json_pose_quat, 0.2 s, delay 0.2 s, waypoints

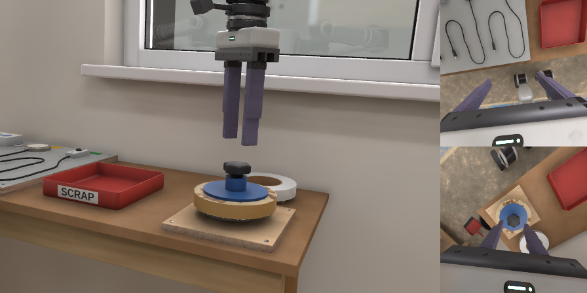R 467 -317 152, 0 0 -100, 68 74 0, 57. L 341 185 180, 0 0 -100, 0 -100 0, 128. Base. Camera -161 -528 253, 92 36 -18, 37 -93 6
{"right": {"position": [0.467, -0.317, 0.152], "rotation": [0.001, 0.364, 0.932, 0.000], "gripper": 0.057}, "left": {"position": [0.341, 0.185, 0.180], "rotation": [0.000, -1.000, 0.000, 0.000], "gripper": 0.128}, "base": [0.000, 0.000, 0.000]}

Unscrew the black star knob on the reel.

{"right": {"position": [0.467, -0.317, 0.148], "rotation": [0.001, 0.676, 0.737, 0.000]}, "left": {"position": [0.341, 0.185, 0.181]}}
